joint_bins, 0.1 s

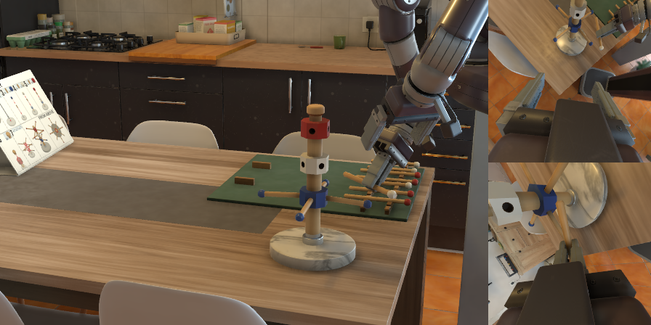R joints -16 40 55 112 -1 -67 80, 356 -99 914, 61 19 -77, -67 -39 -63, 11. L joints 19 19 41 82 -135 -58 44, 453 181 1099, 5 -62 -79, -100 -8 0, 94. Torso joints 847. Base. Camera 1072 1366 1445, -26 -92 -29, -96 27 -1

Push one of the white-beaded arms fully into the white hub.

110 129 126 120 147 124 142 0 128 128 128 128 128 128 128 255 128 128 128 128
